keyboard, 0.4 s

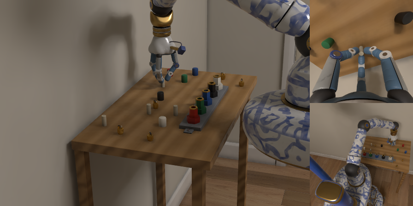R 8 591 1645, -1 100 0, -97 -1 -24, 14, tips 0 -15 146, 13 8 146, -13 8 146. Base. Camera 625, -1 38 92, 100 3 0

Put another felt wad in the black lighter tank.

> d1 r7 x14 thumb 0 5 -2 index -6 -4 -2 middle 6 -4 -2
